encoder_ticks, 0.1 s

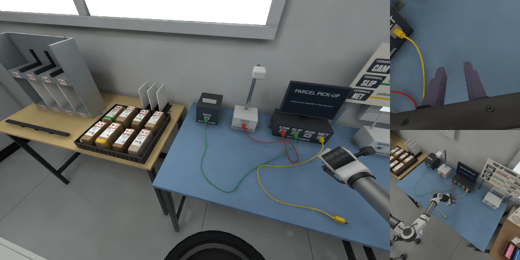R joints 89 92 -102 105 -138 60 80, 743 -411 94, 52 -51 -68, -72 -70 -3, 28. Torso joints 632. Base. Camera 249 24 628, 69 21 -69, 29 -96 0
3066,3100,892,3248,483,2732,2960,28,632,0,0,2048

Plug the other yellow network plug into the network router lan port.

3078,3123,896,3296,494,2832,3060,28,621,0,0,2048
